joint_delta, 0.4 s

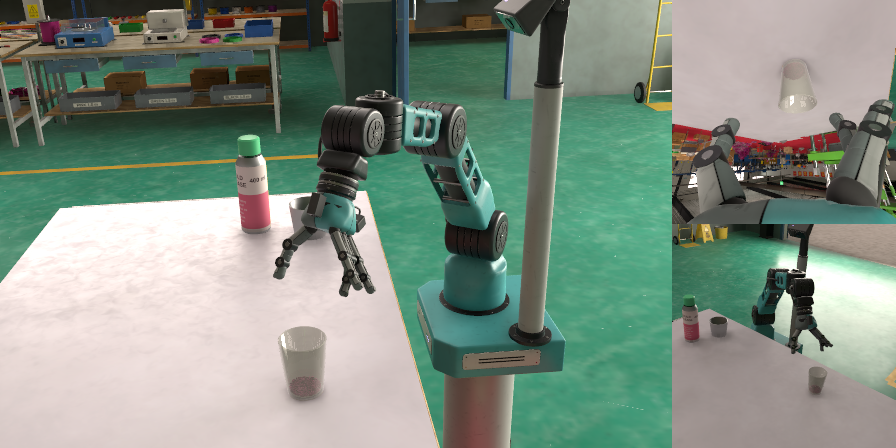R joints -56 33 50 1 63 -91, 399 549 144, 32 46 -83, -82 57 -1, 96, tips 0 -56 122, 19 85 110, 0 55 123, -19 84 111. Camera 401 1484 623, -4 -92 -39, -100 6 -4

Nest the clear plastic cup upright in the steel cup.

R490540438487520510499t500500500i500501499m500500500r500502497
